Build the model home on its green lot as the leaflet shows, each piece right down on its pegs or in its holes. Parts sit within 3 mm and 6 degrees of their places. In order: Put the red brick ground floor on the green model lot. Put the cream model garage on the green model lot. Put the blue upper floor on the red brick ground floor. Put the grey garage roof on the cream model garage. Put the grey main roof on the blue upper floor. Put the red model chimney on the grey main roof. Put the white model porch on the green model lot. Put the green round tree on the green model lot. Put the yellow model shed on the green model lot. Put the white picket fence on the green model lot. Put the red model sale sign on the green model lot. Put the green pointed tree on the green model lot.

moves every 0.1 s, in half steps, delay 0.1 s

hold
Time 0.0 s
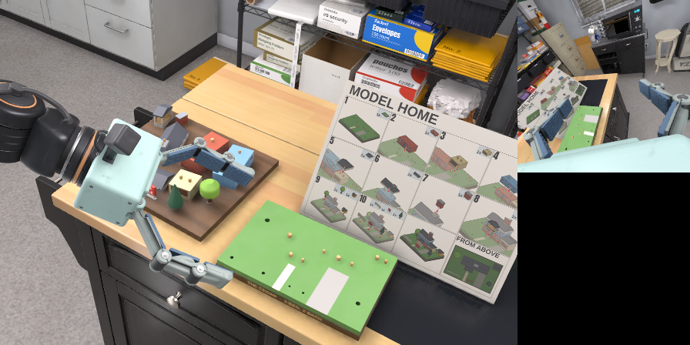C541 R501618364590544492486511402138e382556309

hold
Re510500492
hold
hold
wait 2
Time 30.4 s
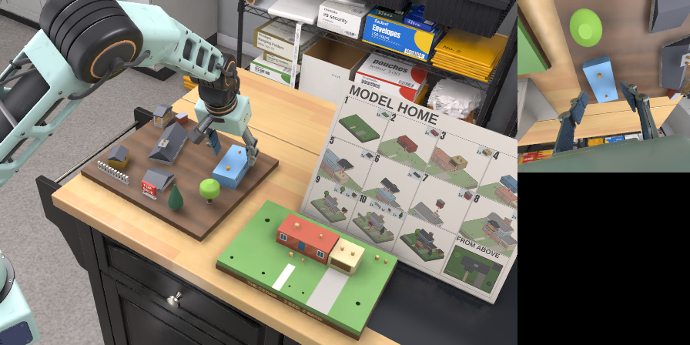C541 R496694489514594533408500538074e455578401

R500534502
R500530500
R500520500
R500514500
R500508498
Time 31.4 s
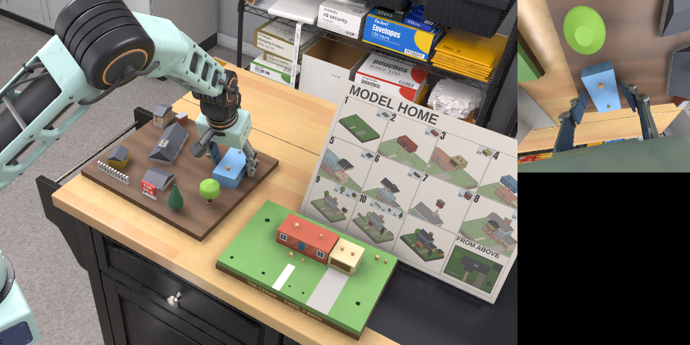C541 R496702489513593533408499538072e458581404

hold
hold
hold
hold
hold
R502482498500508500500
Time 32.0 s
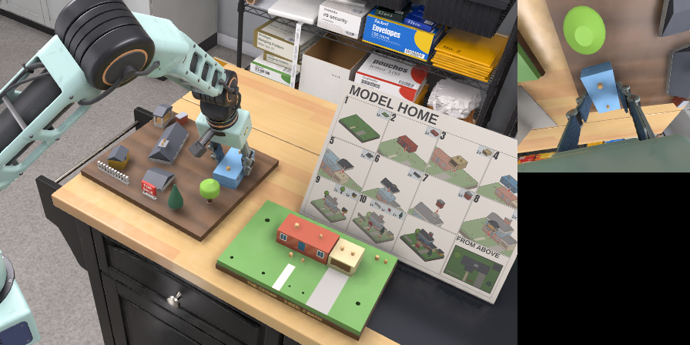C541 R496702489513593533408499538053e458581403

R504462494500520500500
R511442481500536500500
R523432467500552500500
R538438448500560500500
R545456436500562500500
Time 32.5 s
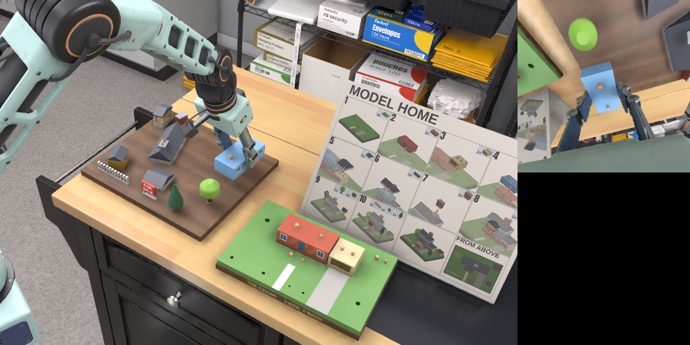C541 R500689484522593528424499565053e448573404

R551472428500562500500
R553482426500562500500e478488503
R555488425498562500500
R555494425498560500500
R553498424500562500500
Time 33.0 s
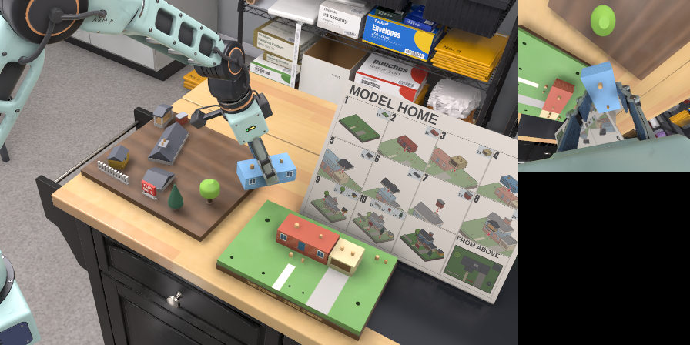C541 R514684464533594510473499596053e439567404

R553502424500562498500
R553502424498562498500
R553504426498560500500
R545506434500554500500
R539508442500548500500
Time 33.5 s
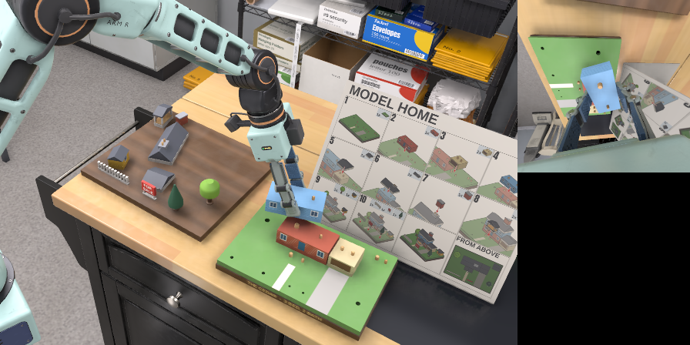C541 R528684444534594490529500596053e442570408

R528512461500534498500
R517514477500520498500
R506508490
R502502498500502500500
hold
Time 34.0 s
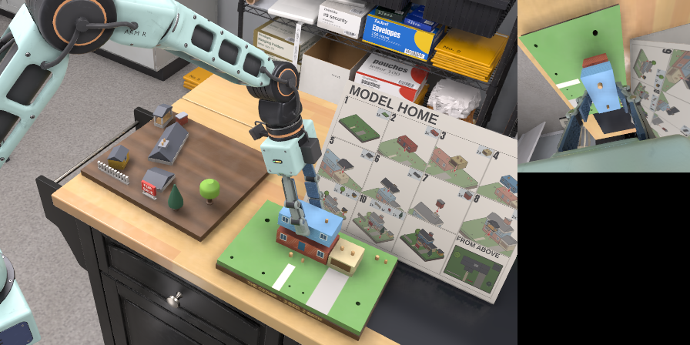C541 R534687436531593483550499587053e446574411

hold
hold
R498502500
R500504498498502500500
R500504498
R500504500
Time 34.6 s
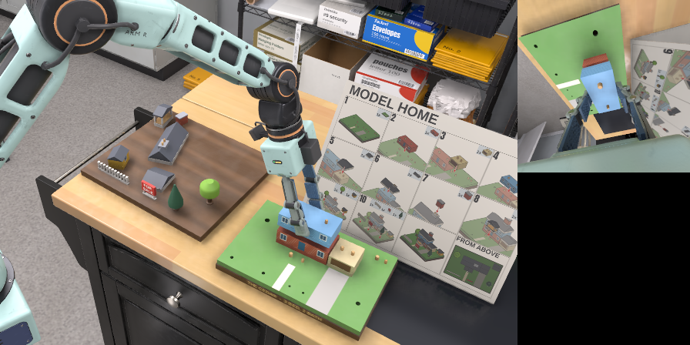C541 R534688436531593482551500586053e447574411

R500504500
R500506500
R500506500
R500510500
R500514500
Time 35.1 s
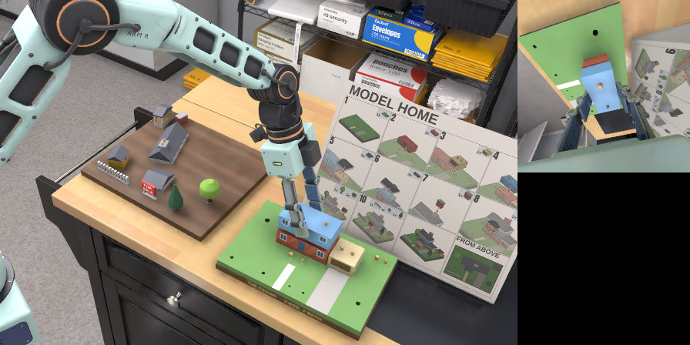C541 R534689436531593481551500586053e447575412

R500512500
R500500500
hold
hold
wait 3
R500500500500500500515
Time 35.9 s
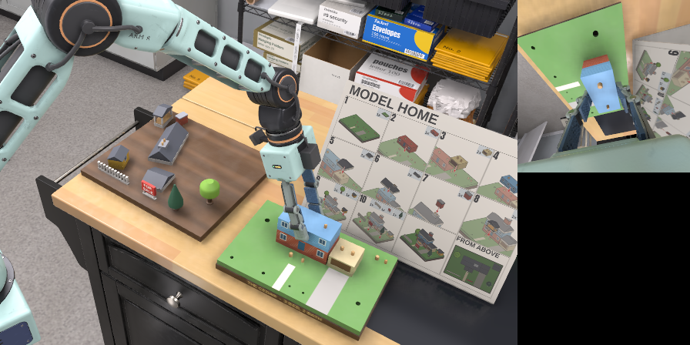C541 R534690436531593482551500586053e448575412

hold
hold
hold
hold
hold
R500478500
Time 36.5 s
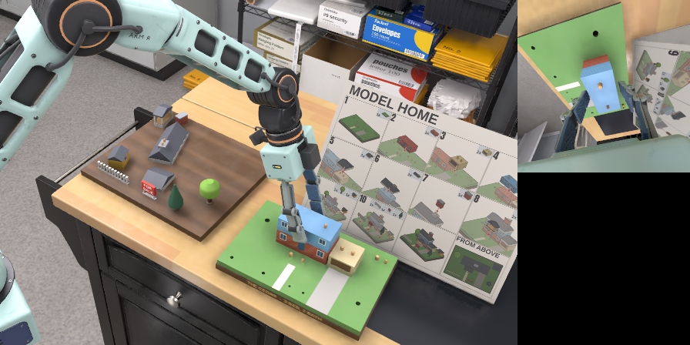C541 R534690436531593482551500586068e448575412

R496456502500496500504
R471444515500480504500
R441454531500464510500
R416466548501450512500
R396480557501442512500
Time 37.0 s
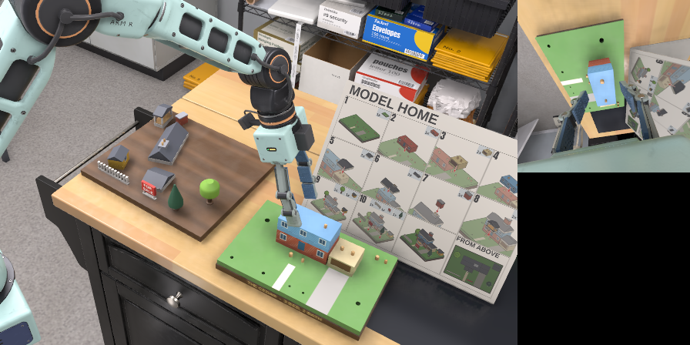C541 R528680439530594486538501592072e441569408

R389490559501440512500
R389496559500442510500
R389502561500442508500
R387502561502440506500
R389502561504440506500
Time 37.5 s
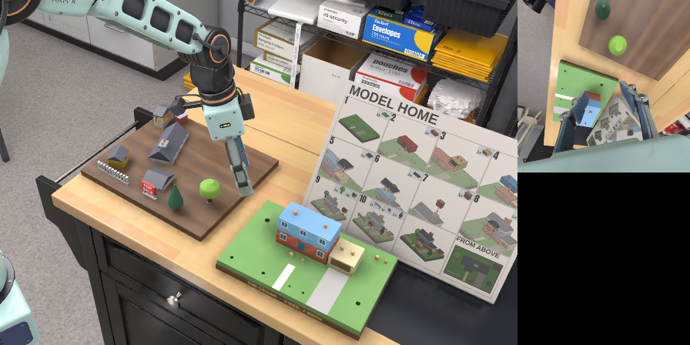C541 R499677455525597502484502599072e427561402

R391504559504440504500
R391512559504440500500
R393524559504440498500e488496495
R404540552506444498500e506502504
R422554544506448498500
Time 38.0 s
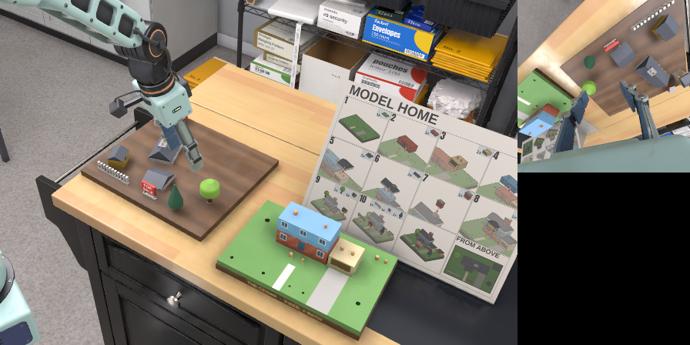C541 R469680471519597518433500575072e418557399

R445560533506456498500
R469560519506466496500
R486548509506476498500
R494534502504484498500
R500518500
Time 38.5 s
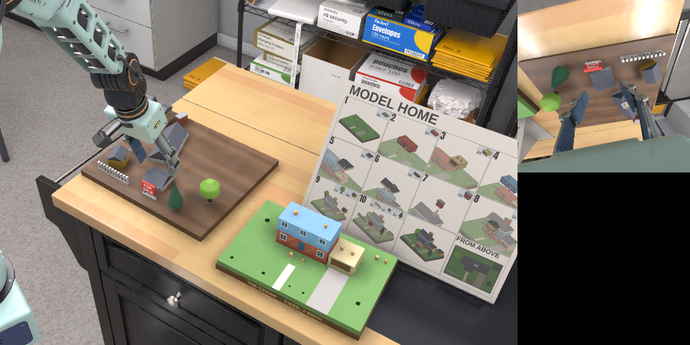C541 R455694479514595529411499545072e425560405

R498506500500498500500
hold
hold
R502514500
R500528500500500502500
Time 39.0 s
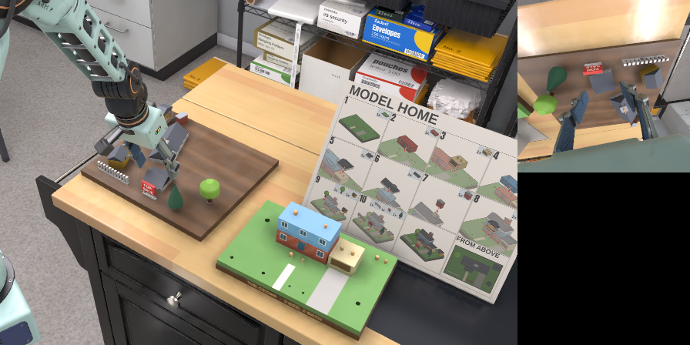C541 R455697479513595530409499542072e426561406

R500528500
R500516500
R498510500
R500508500
R502506500
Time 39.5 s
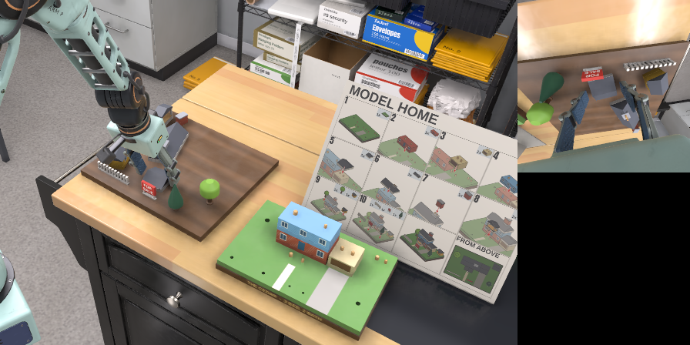C541 R455702479512595530409499542072e428563410

R500502500
hold
R500500500500500500468
hold
hold
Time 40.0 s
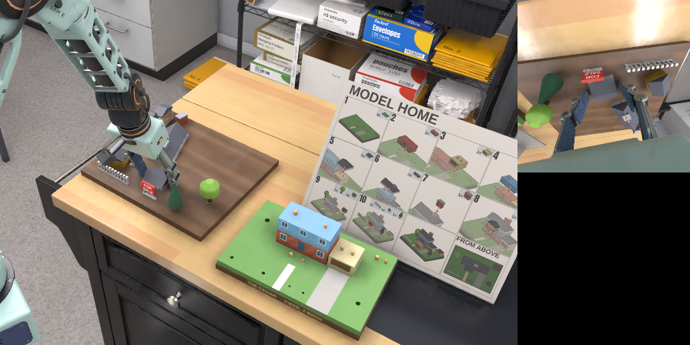C541 R455703479512595530409499542066e429563410

hold
hold
hold
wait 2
R502482500
R508466500
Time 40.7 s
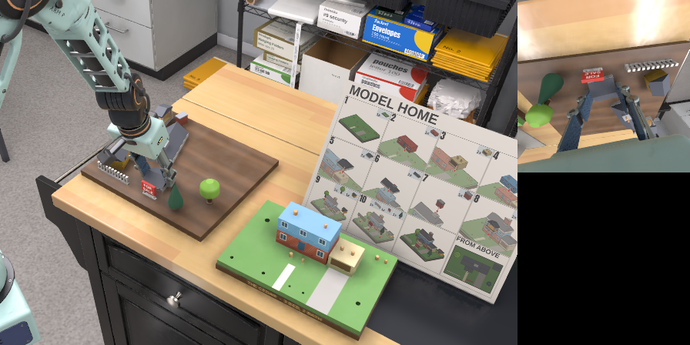C541 R455703479512595530409499542051e429563410

R530458507
R553462516
R567480523500498500500
R569500523
R555518518500500498500
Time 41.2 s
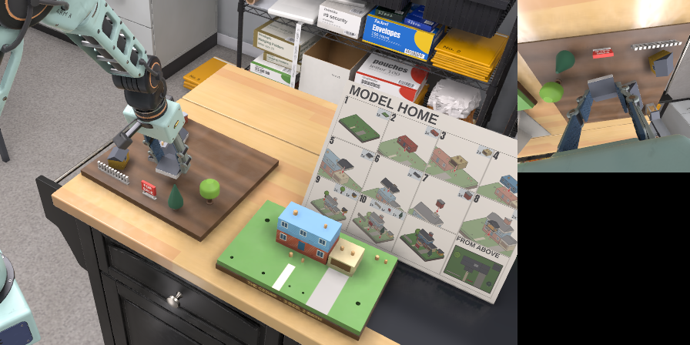C541 R465694481512595530409499541051e433564404

R539528510
R518526505
R506520504
R500512500
hold
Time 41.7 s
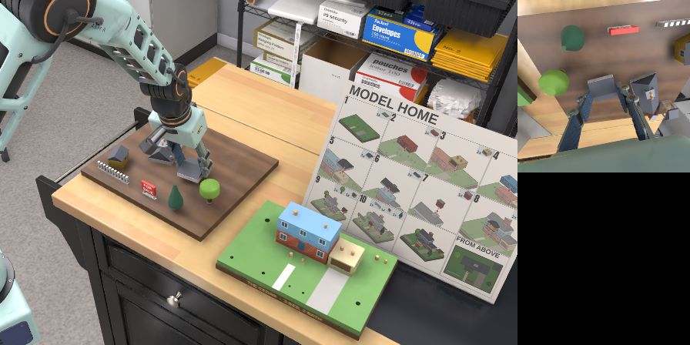C541 R474700484513595530409499541051e440569408

hold
hold
R500500502
R500504502
R500510502500498498500
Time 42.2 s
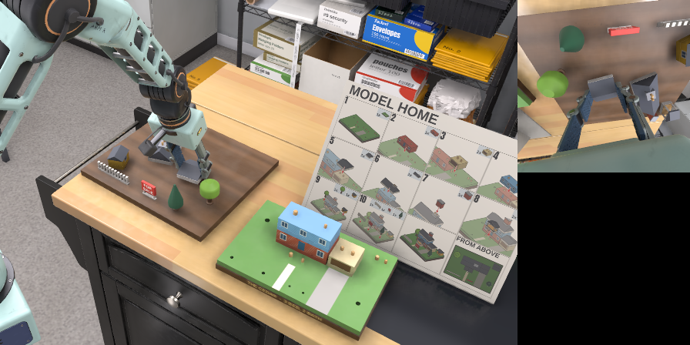C541 R474701484513595530409500541051e440569409

R500510500
R500510500
R500510500
R500510500
R500500500
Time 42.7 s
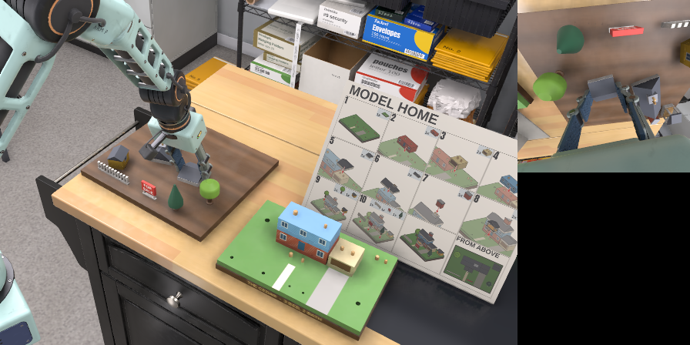C541 R474703484513594530409500540051e441570410

hold
hold
hold
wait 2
R500500500500500500515
hold
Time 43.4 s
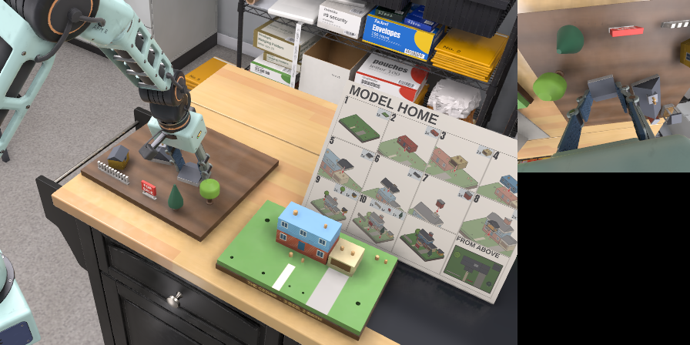C541 R474703484514595530409500541051e441570410

hold
hold
hold
hold
R500478500
R500456500500502500512
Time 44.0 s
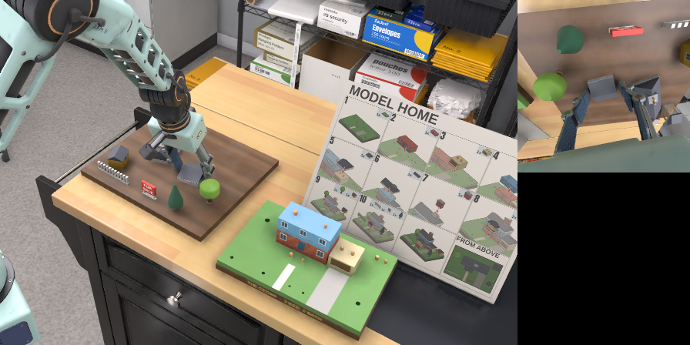C541 R474703484514595530409500541066e441570410

R500456498500512502500
R500474500498526506500
R500486502494542506500
R498490502492554506500
R498492504494560506500
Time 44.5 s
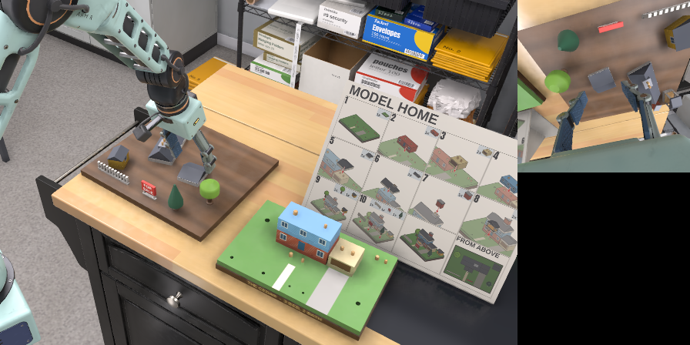C541 R474695484516596525418499557078e434566409

R500494504494562504500
R500498506496560502500
R498500508496562500500
R498504506496562498500
R498506504498560496500
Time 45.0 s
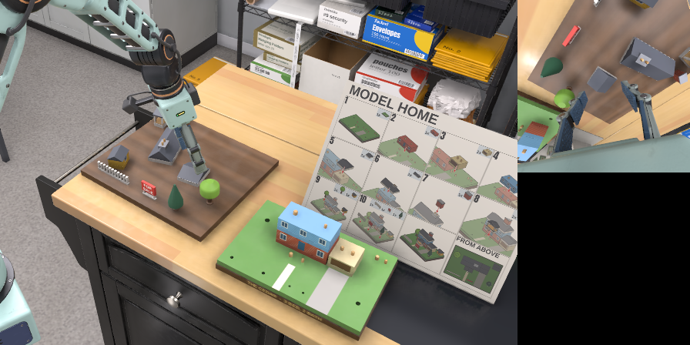C541 R474694485522597509462500593078e426567420

R500506502500560494500
R500506500500562492500
R500508500500560490500
R500508500500554490500
R500506500502544490500
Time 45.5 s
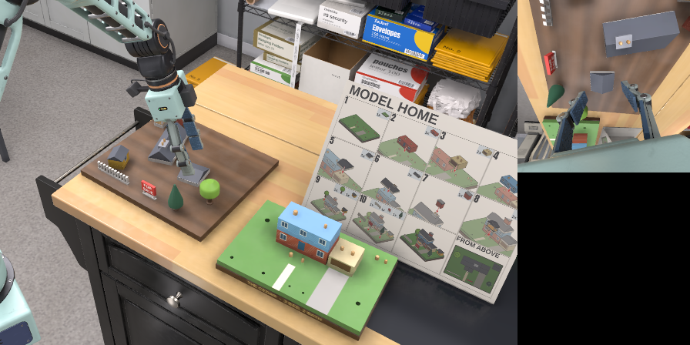C541 R474695486529595493518502598078e420571432

R500504500502532492500
R500502500500516496500
hold
hold
hold
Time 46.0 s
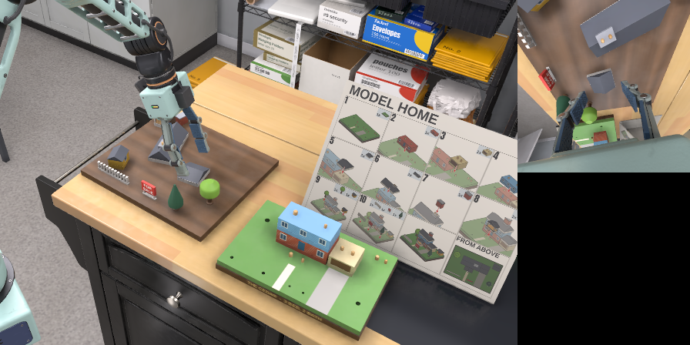C541 R474696486531594485542500591078e418573437

R500518500500498500500e510506504
R502534500500496500500
R502536500
R502524500
R500514500
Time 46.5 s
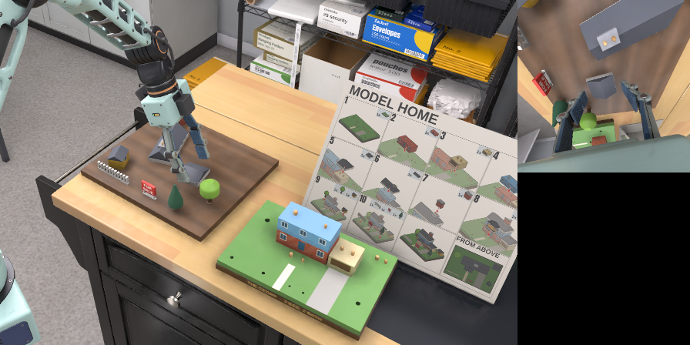C541 R474702486532594486540500591078e420575439

R500510500
R500506500
hold
hold
R500500500500500500469
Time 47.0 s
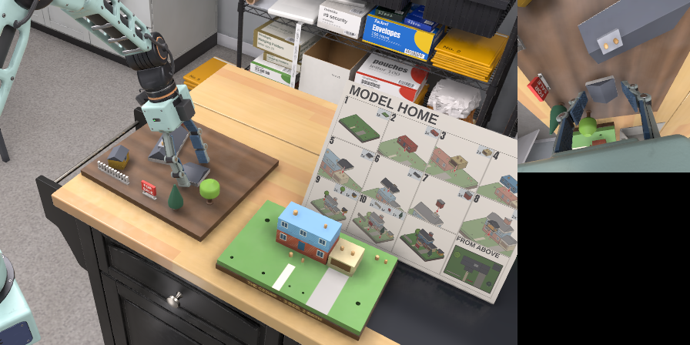C541 R474704486532594486540500591078e420576440

hold
hold
hold
hold
hold
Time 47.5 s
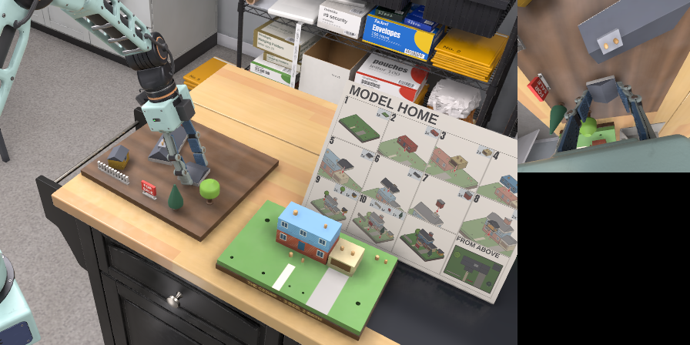C541 R474704486532594486540500591057e420576440

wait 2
R500478500
R502452498
R510422492500502500500
R523406481500504500500
R542406466
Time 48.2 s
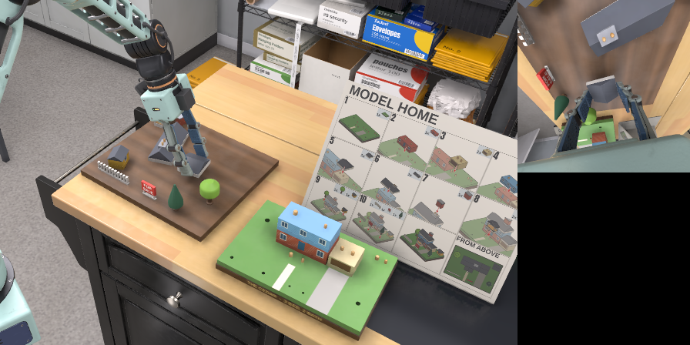C541 R475695485532594486541500591057e418572435

R560418451498504500500
R577440440
R589460432500504500500
R593480428500504500500
R593492428
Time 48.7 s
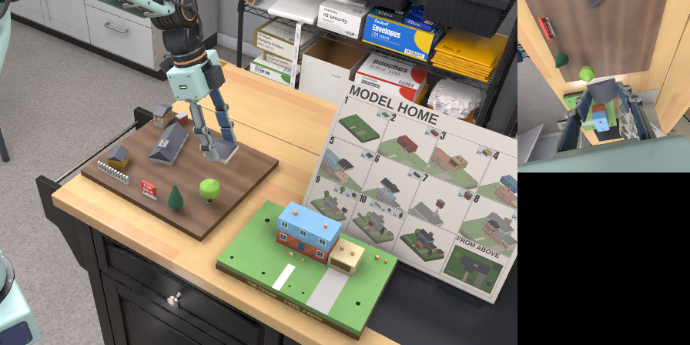C541 R492675472531594485544500590057e421565422

R595498428500504498500
R597498426
R599500425500504500500
R597498426
R597500426500502498500e553518478
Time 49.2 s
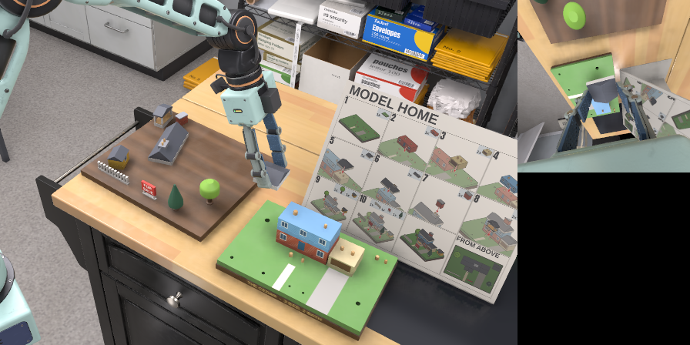C541 R518674452530594484547500588057e432568418

R595500428500504498500
R597504426500504498500
R595512428
R583524434500502498500
R568536449500504498500
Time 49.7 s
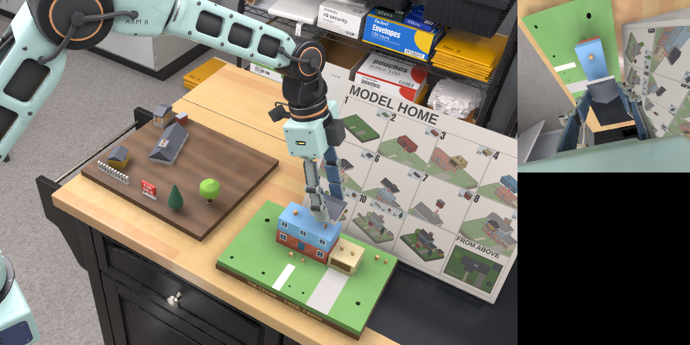C541 R544675431529594483549501587057e447575412

R541550472
R514558491
R498548500
R498532502
R498514502
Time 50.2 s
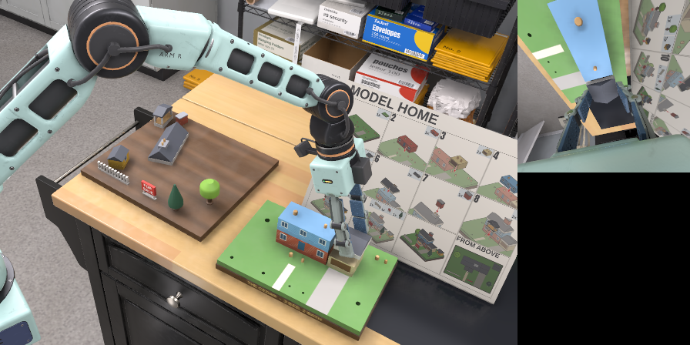C541 R553688424529594482551500586057e456583412

R498506500
hold
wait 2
R498502502
R494506504
R492506504500500498500
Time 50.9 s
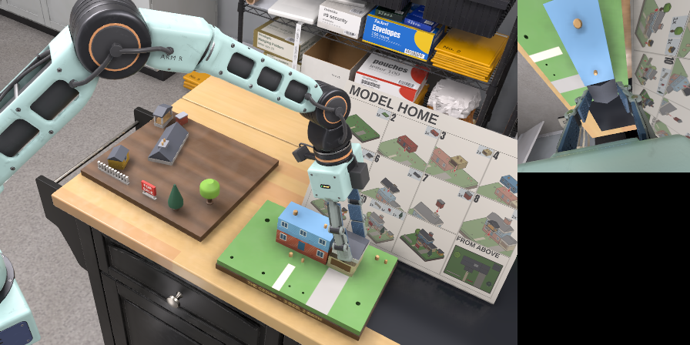C541 R553690424530594483551500586057e457584412

R496506502
hold
R500506500
R500506500
R500508500
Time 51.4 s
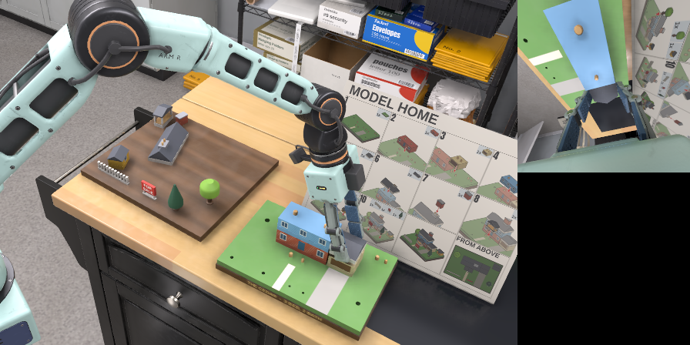C541 R552692425530594483551500586057e456583413

R500510500
R500510500
R500508500
hold
hold
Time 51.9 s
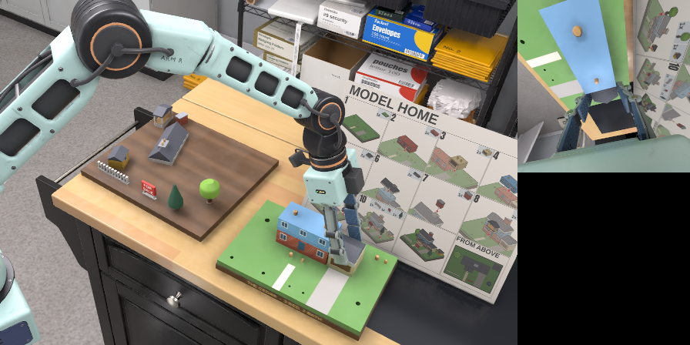C541 R552694425530594482551500586057e457584414

R500504500500500500515
hold
hold
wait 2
R500500500500500500500
hold
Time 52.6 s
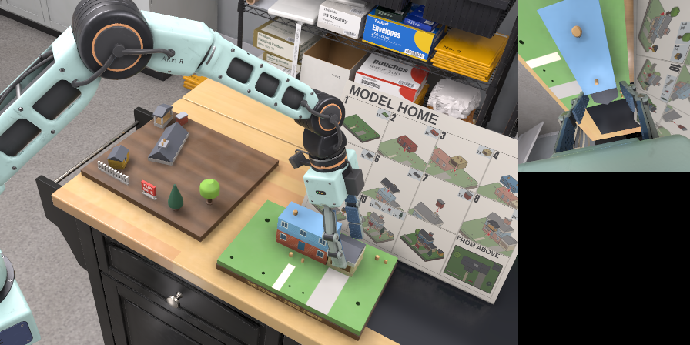C541 R552694425530594482551500586072e457585414

hold
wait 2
R500478500
R496456502500500500540
R481442517500498500540
R458446536500496500540
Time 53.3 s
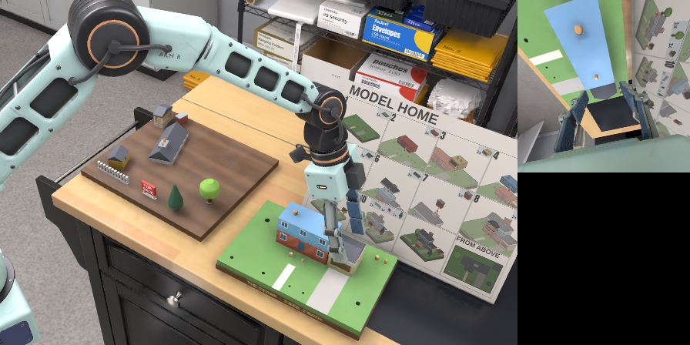C541 R552690425530594482551500586075e455583413

R433464561500494500540
R415484574500494502536
R410496580498494502500e451474520
R410498582498492500500
R412500580500492500500
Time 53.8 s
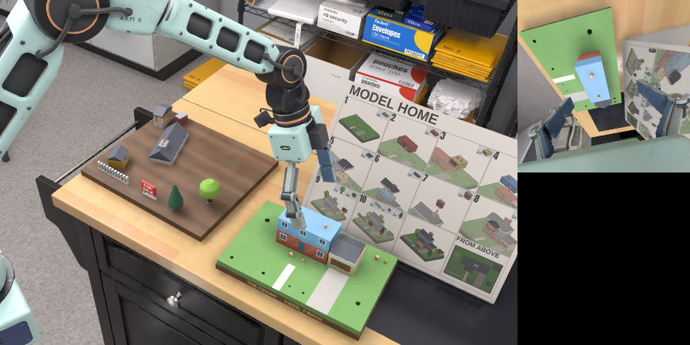C541 R534681441531594484546500589134e442573417

R410502582500492502500
R410502580500494502500
R410502580500494502500
R410500580500492502500
R410500580500492502500
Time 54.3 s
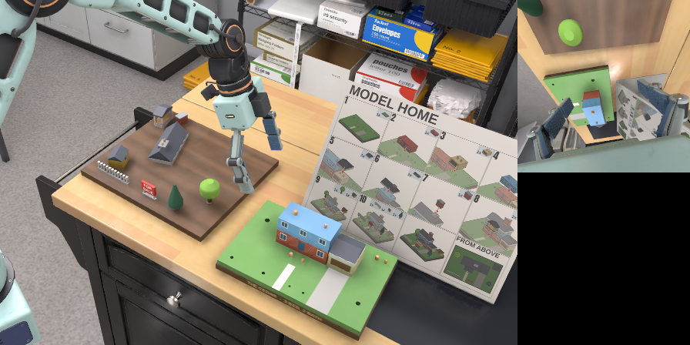C541 R510681463532594486540500592134e429569423

R410500582500492502500
R412500580500492500500
R412502580500492500500
R412502580500492500500
R412508580500494500500
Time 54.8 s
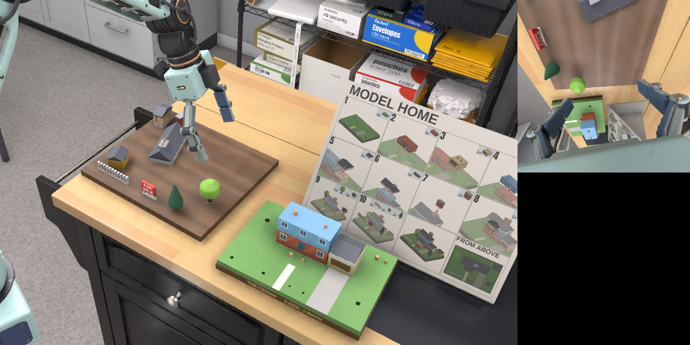C541 R485681485534593488533500594134e419569430

R412514580500494502500
R419526574500492502500
R431538561500492500500
R450548544
R469548529502496500500
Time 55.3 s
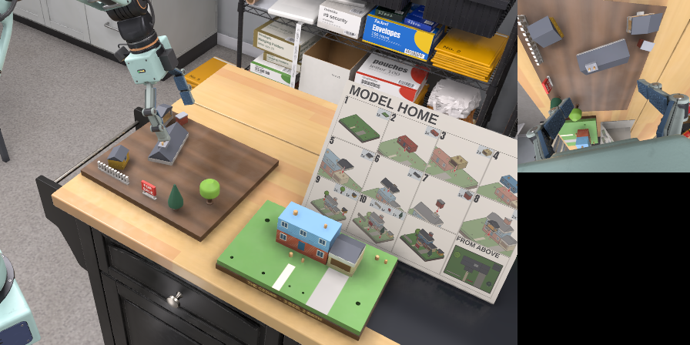C541 R463687505534593490527501596134e412575441

R485542515e505518518
R494530506500496500500
R500516502
hold
R500500498
